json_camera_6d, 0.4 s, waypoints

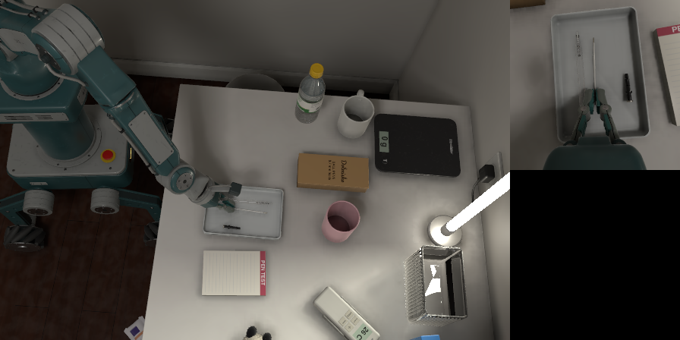R -62 89 1289, 55 39 73, -12 91 -40, 2. Base. Camera 1239, 3 -39 -92
{"arm": {"position": [-0.062, 0.089, 1.289], "rotation": [0.823, -0.130, -0.553, -0.122, 0.910, -0.397], "gripper": 0.002}, "base": [0.000, 0.000, 0.000]}

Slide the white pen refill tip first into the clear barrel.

{"arm": {"position": [-0.062, 0.090, 1.291], "rotation": [0.827, -0.128, -0.548, -0.123, 0.909, -0.398], "gripper": 0.000}, "base": [0.000, 0.000, 0.000]}
